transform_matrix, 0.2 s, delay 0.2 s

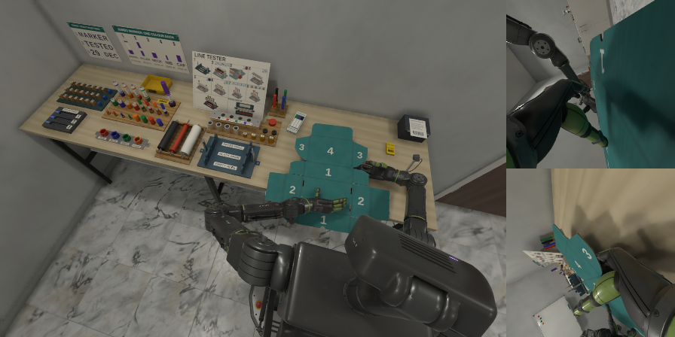R 613 -125 888, -3 95 31, 52 28 -81, 96, tips 15 -12 123, 21 106 124, 4 106 125, -12 107 122, -28 104 102. L 427 -10 834, 87 -36 -33, 35 93 -8, 96, tips 15 12 123, 21 -106 124, 4 -106 125, -13 -107 122, -28 -104 102. Base. Camera -34 202 1783, 47 15 -87, 27 -96 -2
right matrix: 0.855 0.518 -0.030 0.613 -0.135 0.279 0.951 -0.125 0.501 -0.809 0.309 0.888; gripper: 0.096; thumb: 0.015 -0.012 0.123; index: 0.021 0.106 0.124; middle: 0.004 0.106 0.125; ring: -0.012 0.107 0.122; little: -0.028 0.104 0.102
left matrix: -0.337 0.351 0.874 0.427 0.046 0.933 -0.357 -0.010 -0.940 -0.080 -0.331 0.834; gripper: 0.096; thumb: 0.015 0.012 0.123; index: 0.021 -0.106 0.124; middle: 0.004 -0.106 0.125; ring: -0.013 -0.107 0.122; little: -0.028 -0.104 0.102
base: 0.000 0.000 0.000

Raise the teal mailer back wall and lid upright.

right matrix: 0.855 0.518 -0.031 0.612 -0.136 0.280 0.950 -0.125 0.501 -0.808 0.310 0.889
left matrix: -0.314 0.375 0.872 0.430 0.048 0.924 -0.380 -0.011 -0.948 -0.078 -0.308 0.810
